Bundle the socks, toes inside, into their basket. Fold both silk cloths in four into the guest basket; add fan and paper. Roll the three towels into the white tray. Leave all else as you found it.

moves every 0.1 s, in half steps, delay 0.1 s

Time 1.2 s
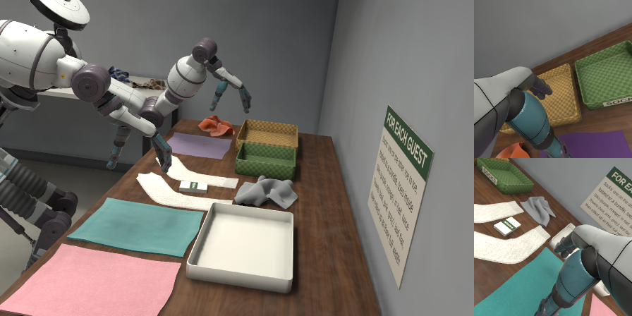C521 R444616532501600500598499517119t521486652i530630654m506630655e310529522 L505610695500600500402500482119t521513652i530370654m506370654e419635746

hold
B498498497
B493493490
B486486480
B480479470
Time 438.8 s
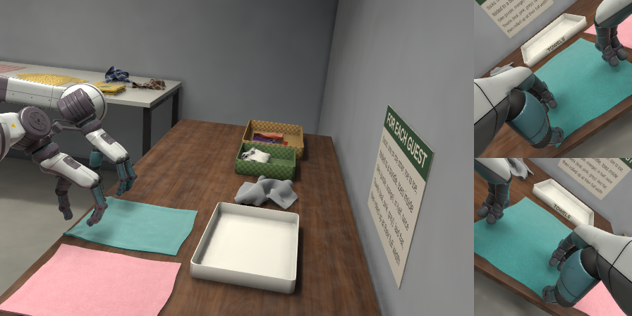C521 R414642502500600500600500491043t521526653i529590655m506589655e331580402 L421642547500600500403500523042t521473654i529411655m506411655e365610663

R506514501500498500500 L507514500500502500500t500503500i500497500m500497500
R508518501500496500500 L509518498
R510518500500496500500 L510518500500504500500
R509518498 L508518501
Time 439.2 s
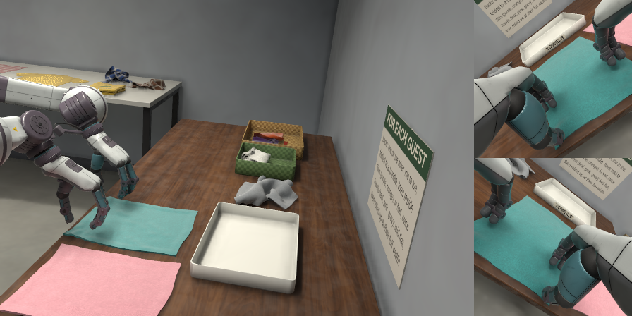C521 R416645502500600500600500493048t521525653i529592655m506592655e332581402 L422645547500600500403500525048t521476653i529408655m506408655e365611663

R507516500500498500500 L508518501498504501500
R506508501500498500500
hold
R500500500
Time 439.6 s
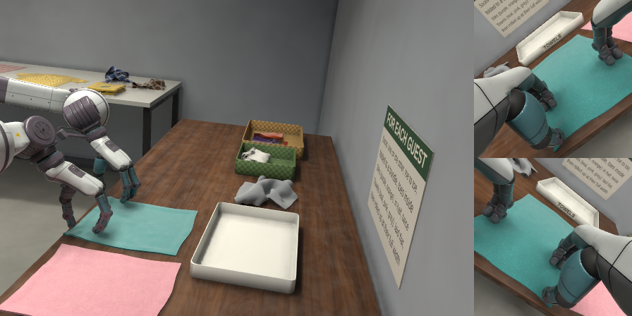C521 R417647502500600500600500494048t521524653i529592655m506592655e332583403 L423648547499600500404499526048t521476653i529408655m506408655e364612663

hold
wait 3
L502502499
hold
hold
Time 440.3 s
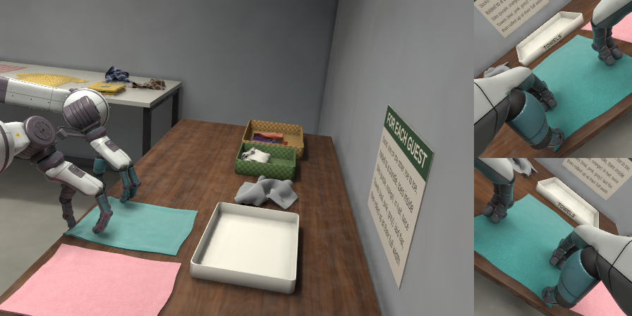C521 R417647502500600500600500494048t521524653i529592655m506592655e332583403 L423648547499600500404500526048t521476653i529408655m506408655e364612663

hold
R500506500 L500506500
R500514500 L500512500
R500520500e501502502 L500518500
R500518500 L500518500
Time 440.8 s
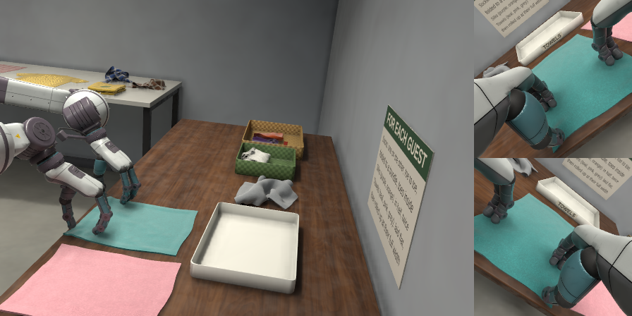C521 R417649502500600500600500494048t521524653i529592655m506592655e332583403 L424649547499600500404500526048t521476653i529408655m506408655e364613663

L500512500
R500506500t501499500
hold
Ri501500500
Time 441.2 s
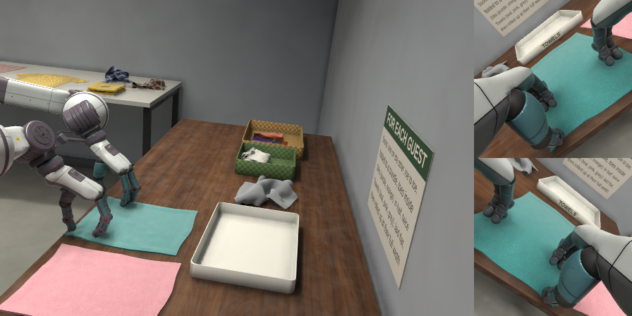C521 R417650502500600500600500494048t521524653i529592655m506592655e332583403 L424651547500600499404500526048t521476653i529408655m506408654e364614663

R500506500t500501501i501498500m500498500 Lt500497500i501503500m500501500
Rt500505500i500495500m500495500 Lt500494500i500506500m500505500
hold
Rt500506500i500495500m500495500 Lt500494500i500506500
Ri500495500m500495500 Lt500495500i500506500m500505501
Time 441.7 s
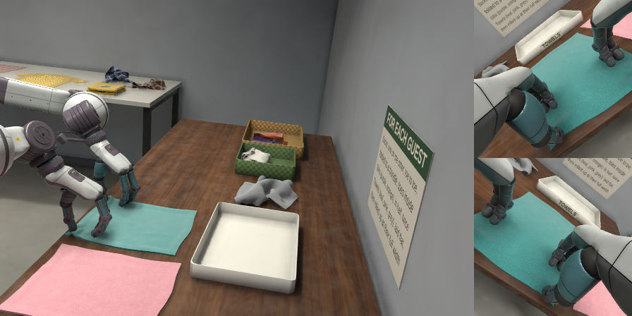C521 R417650502500600500600500494041t521527653i530588655m506588655e332583403 L424651547500600499404500526039t521472654i530413655m506412654e364614663

Rt500504500i500495500m500495500 Lt500495500i500506500
Rt500505500i500495500m500495500 Lt500495500i500507500m500505500
Rt500505500i500494500m500495500 Lt500495500i500507500m500506500
Rt500505500i500494500m500495500 Lt500495500i500507500m500506500
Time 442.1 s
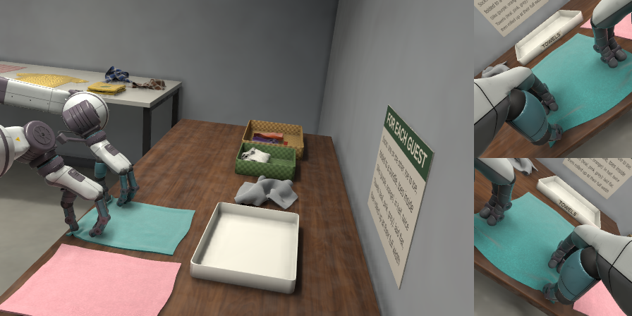C521 R417650502500600500600500494031t521531653i530583655m506582655e332583403 L424651547500600499404500526028t521467654i530419655m506417655e364614663

Rt500505500i500494500m500495500 Lt500495500i500508500m500505500
Rt500505500i500494500m500495500 Lt500494500i500508499m500506500
Rt500505500i500494500m500495500 Lt500494500i500509499m500505500
Rt500506500i500494500m500495500 Lt500493499i500509499m500505500
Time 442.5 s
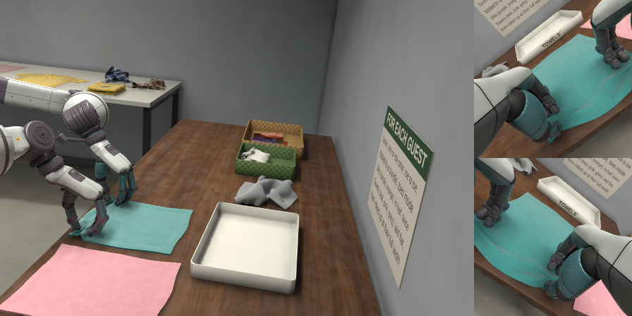C521 R417650502500600500600500494019t521537654i530576655m506576655e332583403 L424651547500600499404500526015t521461654i530427655m506425655e364614663

Rt500506500i500493500m500495500 Lt500493499m500505500
Rt500506500i500493500m500495500 Lt500493499i500502499m500505500
Rt500507499i500493499m500494499 Lt500494500m500505500
Rt500507499i500492499m500494499 Lt500494500m500505500
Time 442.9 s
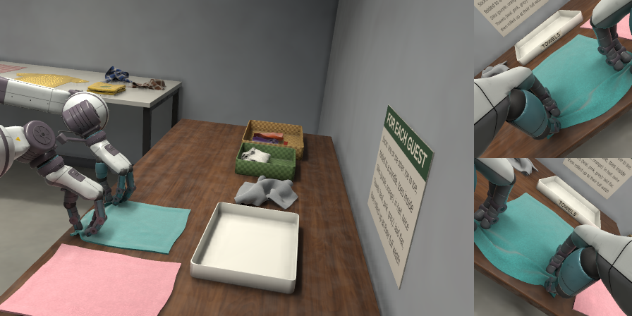C521 R417650502500600500600500494008t521542654i530569655m506571655e332583403 L423651547500600499404500526004t521455654i530432655m506430655e364614663

Rt500507499i500492499m500494499 Lt500494500i500499500m500505500
Rt500502499i500497499m500494500 Lt500493499m500506499
Ri500499499m500494500 Lt500496499i500501500m500502499
Rt501513497i499490497m500496498 Lt501487496i500507498m500505498
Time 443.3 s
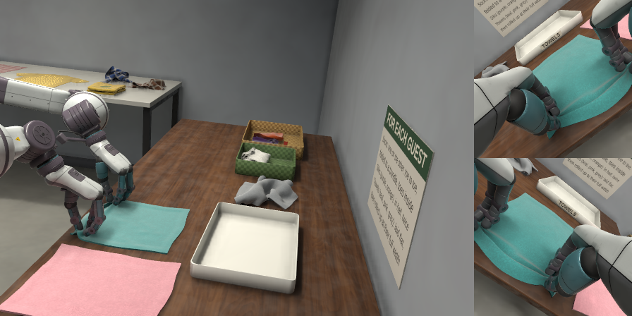C521 R417650502500600500600500494005t521540654i530564655m505567656e332583403 L423651547500600499404500526001t521453654i530431655m506433655e364614663

Rt502524493i499487495m501494496 Lt502479492i499513495m500507496
Rt503531490i499483493m501492495 Lt503473489i499516493m501510495
Li499515494m501509496
hold
Rt503529490i499481492
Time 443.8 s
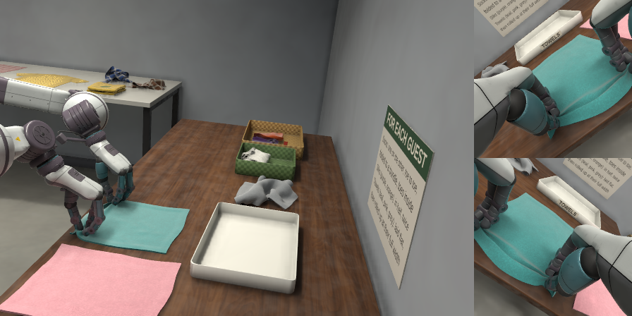C521 R417650502500600500600500494003t521543654i529565655m506567655e332583403 L423651547500600499404500526000t521451654i529432654m506434655e364614663

hold
hold
Lt503475490
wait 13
R502498499 L501498502
R499488498 L501488502
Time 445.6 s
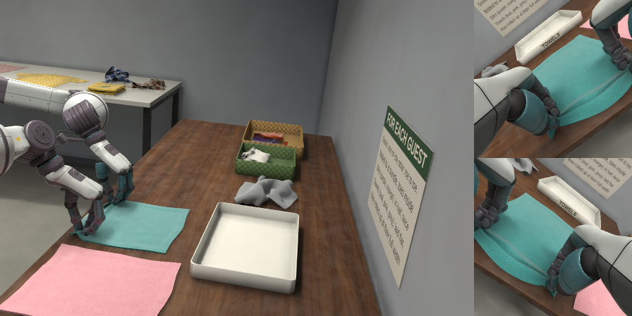C521 R417650502500600500600500494002t520544654i525565655m506567655e332583403 L423651547500600499404500526000t521450653i529432654m506434655e364614663

R499482498 L501480502
R499474498 L498474501502500499500
R497462500500500497500 L496462501500500497500e506480501
R496452501499500496500i504480492 L493454500499500496500e505474504
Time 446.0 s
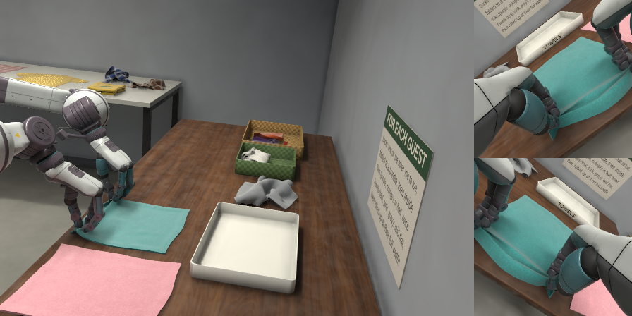C521 R416646502500600500600500494001t520544654i525565655m506565654e332581402 L423646547500600500404500526000t521449653i529432654m506433655e365611663

R493448500498500494500 L492446503499500496500
R491448502e495472496 L491446502499500496500
R491446502499500496500e494472495 L493448500499500496500
R493450500499500496500i491486494e494474499 L493452500499500496500
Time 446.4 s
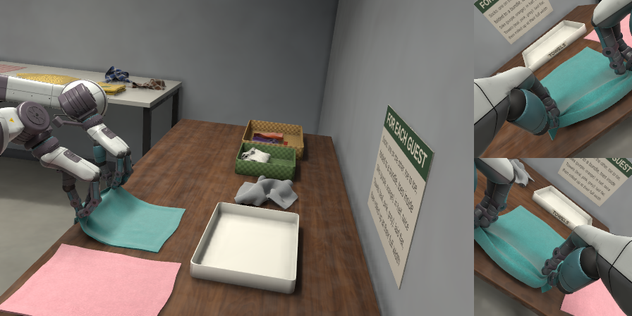C521 R415635502503600500600497495000t519555651i538560654m506562652e330576402 L422636547503600499404504526000t521449653i529433654m506433655e365607664

R497468500 L496468501
Rt505517493
Ri496483493m501494498
hold
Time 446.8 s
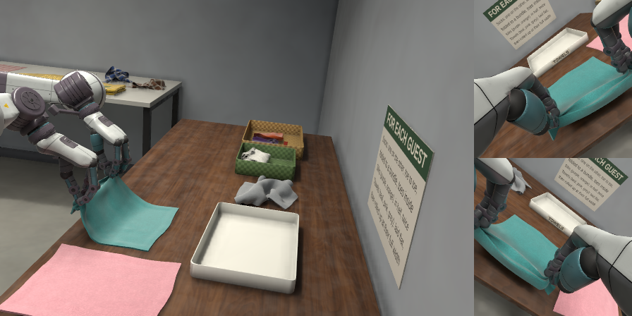C521 R414630502505600499600495495000t516555651i531562655m506564653e330574401 L421630547505600499404505526000t521449653i529433654m506433655e365604664

hold
hold
R497498500
L500498500
